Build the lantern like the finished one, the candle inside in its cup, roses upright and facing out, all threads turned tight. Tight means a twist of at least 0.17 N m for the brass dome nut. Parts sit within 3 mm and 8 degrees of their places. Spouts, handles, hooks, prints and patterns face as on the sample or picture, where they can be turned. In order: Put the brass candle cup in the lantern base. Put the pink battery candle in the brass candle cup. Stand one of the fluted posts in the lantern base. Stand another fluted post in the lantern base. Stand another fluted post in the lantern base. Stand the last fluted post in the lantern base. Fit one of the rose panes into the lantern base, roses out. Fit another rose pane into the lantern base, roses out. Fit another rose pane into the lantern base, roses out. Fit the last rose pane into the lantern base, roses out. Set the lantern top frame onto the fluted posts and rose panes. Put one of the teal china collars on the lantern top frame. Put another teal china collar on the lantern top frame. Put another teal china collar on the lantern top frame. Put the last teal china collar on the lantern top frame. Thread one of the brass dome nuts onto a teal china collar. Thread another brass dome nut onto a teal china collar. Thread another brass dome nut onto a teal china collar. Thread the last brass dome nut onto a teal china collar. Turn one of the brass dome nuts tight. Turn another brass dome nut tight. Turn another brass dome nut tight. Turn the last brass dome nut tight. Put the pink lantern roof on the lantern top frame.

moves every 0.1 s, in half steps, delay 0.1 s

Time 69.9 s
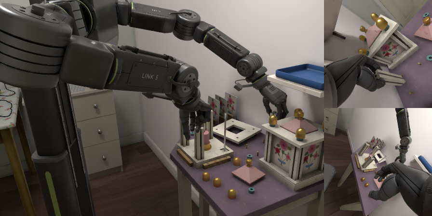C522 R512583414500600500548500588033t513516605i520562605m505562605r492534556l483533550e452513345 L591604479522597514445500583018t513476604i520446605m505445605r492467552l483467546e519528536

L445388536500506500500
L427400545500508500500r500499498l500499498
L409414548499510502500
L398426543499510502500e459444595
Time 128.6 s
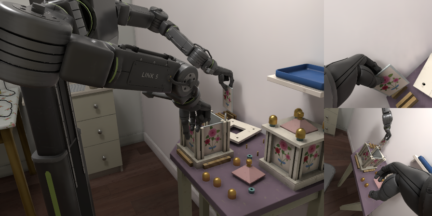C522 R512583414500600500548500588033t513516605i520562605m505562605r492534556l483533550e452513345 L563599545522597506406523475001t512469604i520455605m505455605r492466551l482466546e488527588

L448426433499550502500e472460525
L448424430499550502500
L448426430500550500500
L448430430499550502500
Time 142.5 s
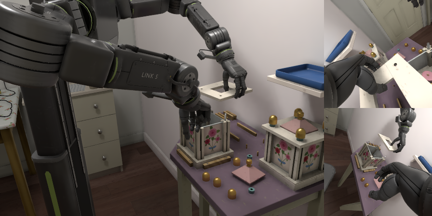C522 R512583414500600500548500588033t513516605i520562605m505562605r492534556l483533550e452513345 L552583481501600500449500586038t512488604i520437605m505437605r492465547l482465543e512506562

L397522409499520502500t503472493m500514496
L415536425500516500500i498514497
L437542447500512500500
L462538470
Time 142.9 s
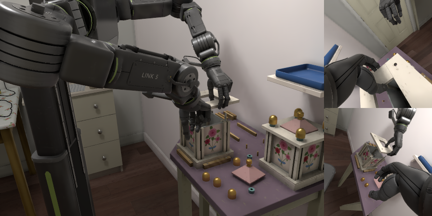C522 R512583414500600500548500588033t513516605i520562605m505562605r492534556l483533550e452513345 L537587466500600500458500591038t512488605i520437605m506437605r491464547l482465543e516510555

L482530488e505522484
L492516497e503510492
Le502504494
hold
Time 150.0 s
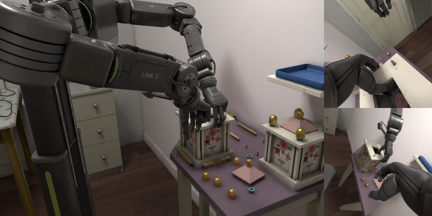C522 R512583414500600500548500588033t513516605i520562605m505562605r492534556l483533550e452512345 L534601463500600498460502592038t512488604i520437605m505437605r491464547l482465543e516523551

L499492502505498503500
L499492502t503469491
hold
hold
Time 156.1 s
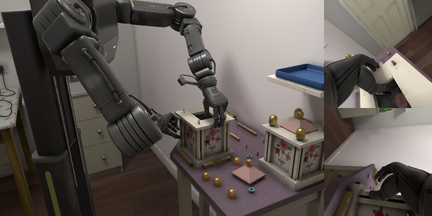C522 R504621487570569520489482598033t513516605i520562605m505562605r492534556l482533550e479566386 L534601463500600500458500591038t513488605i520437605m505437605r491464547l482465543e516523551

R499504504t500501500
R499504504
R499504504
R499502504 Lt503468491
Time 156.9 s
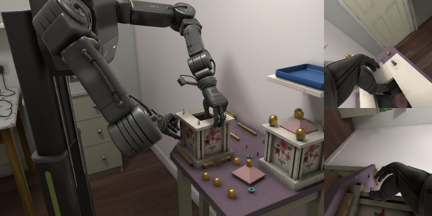C522 R504622488570569520489482598033t513516605i520562605m505562605r492534556l483533550e479567387 L534601463500600499458501591038t513488605i520437605m505437605r491464547l482465543e516523551

Rt499502499
hold
R497500501 Lt502477495i499512498m500511497
R489496495 Lt501492499i500504499m500504499
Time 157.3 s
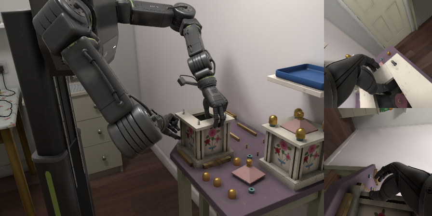C522 R505622488570569520489482598033t513516604i520562605m505562605r492534556l483533550e478567387 L534601463500600499458501591038t513488605i520437605m505437605r491464547l482465543e516523551

R478488483502502501500 L497496501t500501500i500499500m500499500
R470470459501508506500 L497484501t500501500i500499500m500499500
R469450434500514512500t500500501 L498468506500498500500t500490499i499503500m500503499r500502509l501502507
R472432415498522518500t500499501e486450424 L502444525500494500500t502476495i499510498m500510497r500502507l501502506
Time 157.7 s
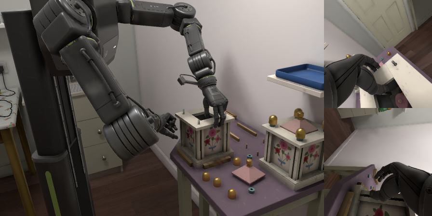C522 R501620484569570519492482598032t512518604i520562605m505562605r492534556l482533550e477567384 L534600463500600499458501591042t513490605i520435605m505435605r491464547l482465543e516523551

R480422403496528524500e486438419 L508426553498490499500t503465490i498517496m500516495r500500503l500501503
R489422400499532528500e483430420 L517432588500484500500t503464488i498520495m499520493r500500498l500500498
R499426403499534531500 L523450618501478498500t503466489i498521495m499521493r500500498
R510436411499536531500 L529480638503472499500r500500498
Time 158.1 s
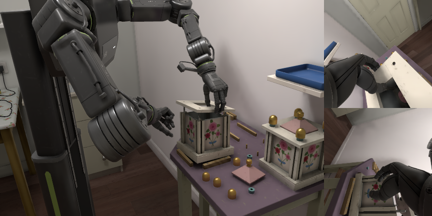C522 R498608467561579508509482598033t512517605i520562605m505562605r492534556l483533550e474558371 L536589471500600498453502588038t512485604i520435605m506434606r491466551l482467546e514516559

R523446417499536531500 L531504647502470501500t505466488r500500498l500499498
R534460422501536532500 L531536647503470502500t505468489e435506584
R546472430502536533500 L530558637502472501500t505470489i497518495m498516495r500499498l500499498e442518567
R553480434504536531500 L524580621502474501500t501488496i499506500m500499502r500499498e450532551
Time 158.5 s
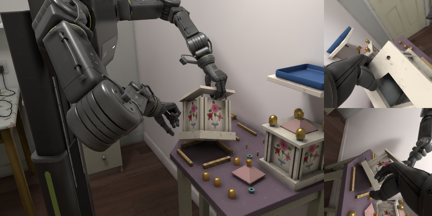C522 R502599453546589498532486594033t512517605i520562605m505562605r492534556l483533550e470546360 L541589494501600498440502580007t515469601i520447602m505452600r492466549l482466544e504514575

R558486437505536532500 L517616609503478502500t499494499i500501502m500497503l500499499e462554532
R561490440508534532500 L508650589504484505500t499499501i501494505m500496503r500498500e478572512
R490504519498490492500 L507502497498502499500t499500501
Li501492504
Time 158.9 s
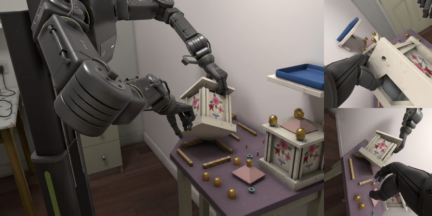C522 R510598442529595493551490585033t512517605i520562605m505562605r492534556l482533550e469536356 L544591503503600498433504574008t514471603i518454601m505447603r492465545l481465543e498515582

hold
L497504501i501494502
L494504501500500500500
hold
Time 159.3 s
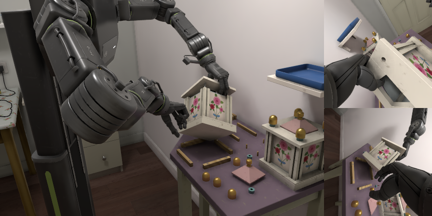C522 R505598448539592495541488590033t512517605i520562605m505562605r492534556l483533550e469540357 L545590503503600497434504575011t513473603i518451602m505447604r492464546l481465543e498515582

L497502501
L497500501
L497498501t500499500i501494502m500498500
L497498498t500502500i501493502m500497500
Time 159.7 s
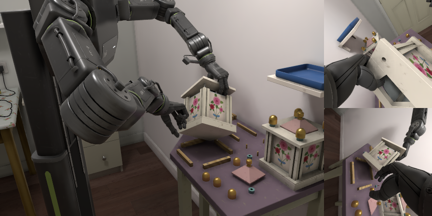C522 R505598448539592495541488590033t512517605i520562605m505562605r492534556l483533550e469540357 L545590503503600498434504575011t513473603i519451603m505447604r492464547l481465543e497514582

L496498495t500503500r500500502l501501501
L497500491499502502500t500503500i501493502m500498501r500501503l501501502
L496500488i501492502m500498501r500501503l501501503
L497500486498502499500t499504501m500498501r500502508l501502506
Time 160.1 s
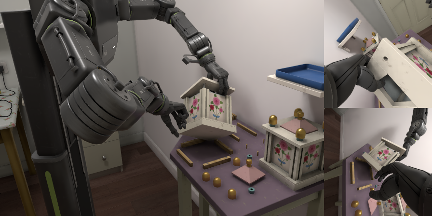C522 R505598448539592495541488590033t512517605i520562605m505562605r492534556l482533550e469540357 L544590502503600498434503575017t513476603i519449603m505444604r492465549l482466544e498514581

L496500488498502499500t499505501i501489503m500497501
L496502488i501488503r499500507
L496502492497502501500i502487503r499500504l500500501
Lt500501500i502486503r499499503
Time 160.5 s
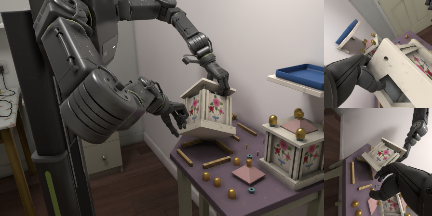C522 R505598448539592495541488590033t512517605i520562605m505562605r492534556l482533550e469540357 L544589500503600498435503576024t512481604i519447603m505441605r492467556l483468550e499514580

Li502485503
Li502484503
L497500501500500500500i502483503
Li502482503
L498500499i502481503
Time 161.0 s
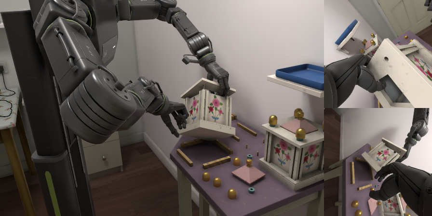C522 R505598448539592495541488590033t512517605i520562605m505562605r492534556l483533550e469540357 L544589500503600499435503576025t512481604i519446604m505440606r491467557l482467550e499514580

Li502480502r500499500
Li503479502
L500502500i503479502r500499500
Li503478502r500499499
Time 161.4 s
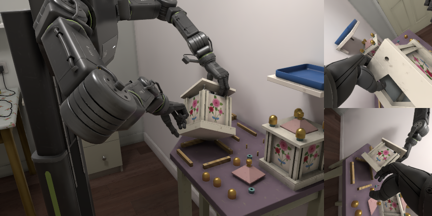C522 R505598448539592495541488590033t512517605i520562605m505562605r492534556l483533550e469540357 L544589500503600500435502576026t512481604i519445604m505440606r491466557l482467550e500514580

L498502499i503477502
L498502496i503477501r500499499
L497504493i503476501
L498504489496502499500i503475501
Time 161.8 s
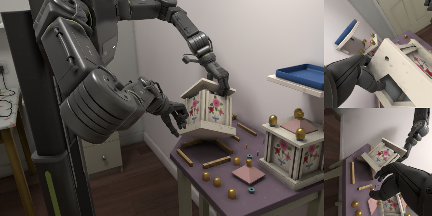C522 R505598448539592495541488590033t512517605i520562605m505562605r492534556l483533550e469540357 L544589500503600500435502576026t512481604i519444605m505440606r492466556l482467550e500514580

L497504486
L495504485496504499500i504474501r500500499
L495504485
L494504487i504473501r500501500
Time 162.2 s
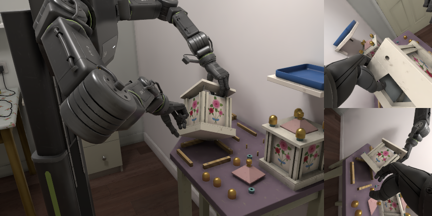C522 R505598448539592495541488590033t512517605i520562605m505562605r492534556l483533550e469540357 L544589498503600500436501577026t512481604i519444605m505440606r492465556l482467550e501514578

L495504485496502499500i504472500r500501500
L495506485i504471500
L495506485494504498500i505470500
L495506485
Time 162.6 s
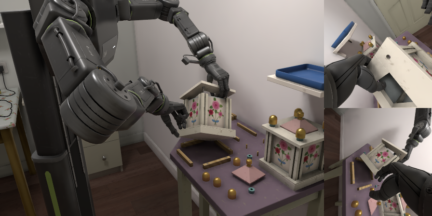C522 R505598448539592495541488590033t512517605i520562605m505562605r492534556l483533550e469540357 L543589496503600501437501578026t512481604i519445604m505440606r492466555l482467550e502514577

L495506485
L495506485493502500500
L495506485493502500500i505469501r500500501
L495506485493504500500
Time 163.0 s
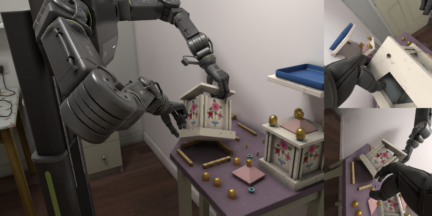C522 R505598448539592495541488590033t512517605i520562605m505562605r492534556l482533550e469540357 L543589493503600501438501579025t512481604i519445603m505440606r492467555l482467550e503515576

L495506485i505468501
L495506485
L495506485493502500500i505467500r499499501
L495508485493504500500i505466500
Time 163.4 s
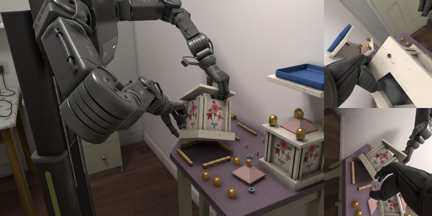C522 R505598448539592495541488590033t512517605i520562605m505562605r492534556l483533550e469540357 L542590491503600502439501580025t512481604i519447603m505441605r492467555l482467550e504515574

L494508484m500499500r499498502
L494506484490504501500i505465501
L494506484i505465501
L494508484
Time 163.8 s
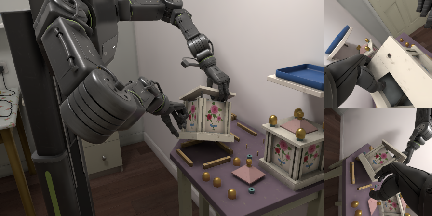C522 R505598448539592495541488590033t512517605i520562605m505562605r492534556l483533550e469540357 L542590489504600502441500581024t512481604i519447602m505441605r491467555l482467550e506516573

L494508484489504502500i505464501
L492508483m501498500r500498502
L492508483i505462500
L494508484489502502500m501497501
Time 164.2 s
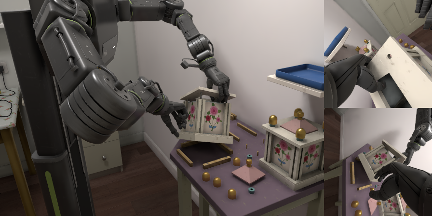C522 R505598448539592495541488590033t512517605i520562605m505562605r492534556l483533550e469540357 L542591487504600503442500582024t512481604i519448602m505442605r491467555l482467550e507516571

L494508487i505462501
hold
Li504461501
Lm500496502
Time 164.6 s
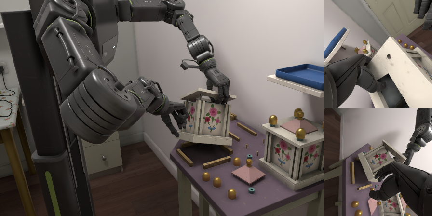C522 R505598448539592495541488590033t512517605i520562605m505562605r492534556l482533550e469540357 L541591486505600504443500582023t512481604i519449602m505442604r492466556l482467550e508517570

hold
Lm500495502
L496506495
L496506492489500502500m500495503
L495506489493498503500i504461501
L494506484497496501500m500494503
L495506482503496499500
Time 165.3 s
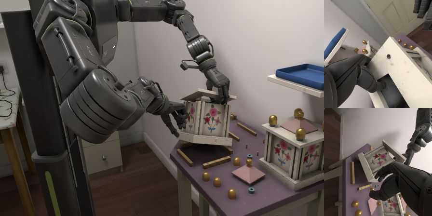C522 R505598448539592495541488590033t512517605i520562605m505562605r492534556l483533550e469540357 L541591485505600505443499582023t512481604i519448602m505442604r492466556l482467550e508517569

L493506481504494498500m501494503r499499501
L495506482504494498500i503462501m501494503
L495506482501494498500m501494502
L497508483499494497500i503463501e510504481
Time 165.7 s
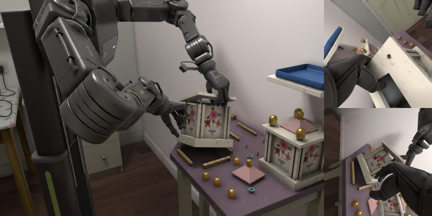C522 R505598448539592495541488590033t512517605i520562605m505562605r492534556l483533550e469540357 L541592483506599513440493580024t512481604i519447602m505441605r492466556l482467550e511517564

L497508483499496497500m501494502e508508484
L497508483499496497500i502463500r500500501e509510479
L498510484499496497500
L498510484499496497500m501494502
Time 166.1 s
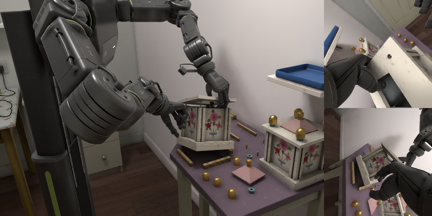C522 R505598448539592495541488590033t512517605i520562605m505562605r492534556l483533550e469540357 L540592481507598519438489578025t512481604i520447602m505441605r492466556l482467550e514517559

L497510486499498497500i502464501
L494510487499500497500
L493510488498500496500
L495510489498500496500
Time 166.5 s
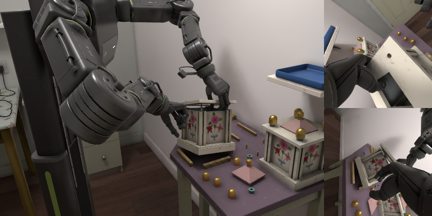C522 R505598448539592495541488590033t512517605i520562605m505562605r492534556l483533550e469540357 L540593478508596525436486576025t512481604i519446602m505440605r492466556l482467550e516518555

L497508493
L498508496i501464500
Lm502494502r499499501
hold
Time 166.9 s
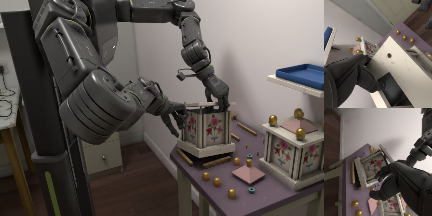C522 R505598448539592495541488590033t512517605i520562605m505562605r492534556l483533550e469540357 L539594477510595529436484575025t512481604i519446602m505440605r492466556l482467550e517518552

hold
L499504502490502501500i501464501m502494503
L498504499493504500500
L497502498493506500500
L493504496493506500500i500465501
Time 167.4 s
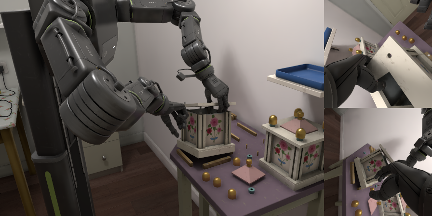C522 R505598448539592495541488590033t512517605i520562605m505562605r492534556l483533550e469540357 L539594477510595530437483576025t512481604i520446602m505440605r492466556l482467550e517518551

L494504494494508498500r499500501
L496504492496506499500
L496504492
Lm502494502
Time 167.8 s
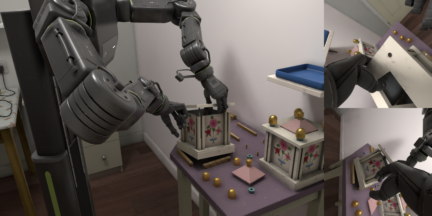C522 R505598448539592495541488590033t512517605i520562605m505562605r492534556l483533550e469540357 L538594476511594532439481577025t512481604i519445603m506441606r491467556l482467550e517518550

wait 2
L500502500
Lr500499501
Lm501493502
Lm500493502
Li500466501
Lr499499501
